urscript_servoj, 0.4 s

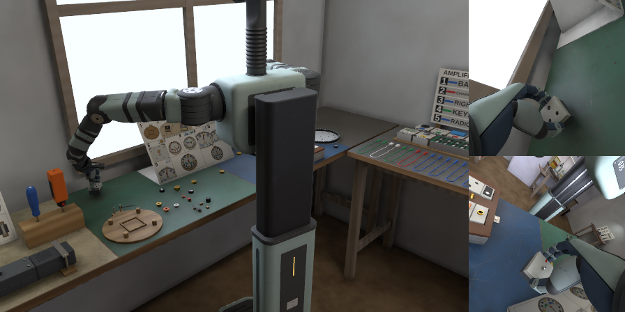R joints 95 11 0 48 -56 -76 -108, 497 -203 113, 0 1 -100, -86 51 0, 40, tips 13 12 105, 20 65 105, 5 65 105, -8 36 47. L joints 93 52 22 60 -14 -25 -74, 541 456 45, -1 0 -100, -88 47 1, 39, tips 13 -13 104, 20 -64 105, 6 -64 105, -8 -34 51. Torso joints 814. Base. Camera -1016 710 800, 79 -46 -40, -51 -86 -2
servoj([1.6667, 0.1899, 0.0086, 0.8367, -0.9794, -1.3347, -1.8810]) # right
rq_move(130) # right
set_thumb([0.013, 0.012, 0.105]) # right
set_index([0.020, 0.065, 0.105]) # right
set_middle([0.005, 0.065, 0.105]) # right
set_ring([-0.008, 0.036, 0.047]) # right
servoj([1.6218, 0.9093, 0.3780, 1.0419, -0.2367, -0.4406, -1.2978]) # left
rq_move(132) # left
set_thumb([0.013, -0.013, 0.104]) # left
set_index([0.020, -0.064, 0.105]) # left
set_middle([0.006, -0.064, 0.105]) # left
set_ring([-0.008, -0.034, 0.051]) # left
set_torso([0.814])
set_base([0.000, 0.000, 0.0000])

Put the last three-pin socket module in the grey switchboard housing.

servoj([1.6684, 0.1899, 0.0097, 0.8373, -0.9791, -1.3362, -1.8800]) # right
rq_move(178) # right
set_thumb([0.015, 0.038, 0.099]) # right
set_index([0.019, 0.053, 0.103]) # right
set_middle([0.005, 0.053, 0.102]) # right
set_ring([-0.008, 0.035, 0.047]) # right
servoj([1.9107, 0.9660, 0.2843, 1.2126, -0.0827, -0.4597, -1.3592]) # left
rq_move(177) # left
set_thumb([0.014, -0.027, 0.102]) # left
set_index([0.019, -0.057, 0.104]) # left
set_middle([0.005, -0.056, 0.104]) # left
set_ring([-0.008, -0.035, 0.048]) # left
